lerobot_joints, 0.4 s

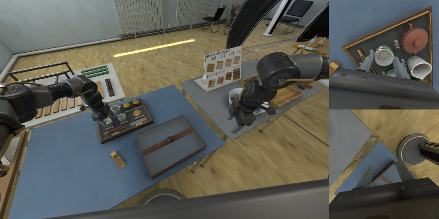R joints 114 56 -120 130 -74 4 84, 400 -360 222, 0 0 -100, -98 22 0, 64. L joints 84 28 -111 66 -67 5 25, 605 312 66, 0 0 -100, 97 -25 0, 52. Torso joints 801. Base. Camera 127 -8 693, 65 -7 -76, -11 -99 0
{"right_j1.pos": 114.3, "right_j2.pos": 55.8, "right_j3.pos": -120.0, "right_j4.pos": 130.4, "right_j5.pos": -74.4, "right_j6.pos": 4.0, "right_j7.pos": 84.1, "right_grip.pos": 58, "left_j1.pos": 84.4, "left_j2.pos": 28.5, "left_j3.pos": -110.7, "left_j4.pos": 66.5, "left_j5.pos": -66.5, "left_j6.pos": 4.7, "left_j7.pos": 25.1, "left_grip.pos": 48, "t1.pos": 801.2, "forward.pos": 0.0, "left.pos": 0.0, "turn_left.pos": 0.0}

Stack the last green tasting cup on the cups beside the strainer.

{"right_j1.pos": 114.3, "right_j2.pos": 55.8, "right_j3.pos": -120.0, "right_j4.pos": 130.4, "right_j5.pos": -74.4, "right_j6.pos": 4.0, "right_j7.pos": 84.1, "right_grip.pos": 58, "left_j1.pos": 84.5, "left_j2.pos": 28.5, "left_j3.pos": -110.6, "left_j4.pos": 66.5, "left_j5.pos": -66.7, "left_j6.pos": 4.8, "left_j7.pos": 25.1, "left_grip.pos": 57, "t1.pos": 801.2, "forward.pos": -0.1, "left.pos": 0.0, "turn_left.pos": 0.0}
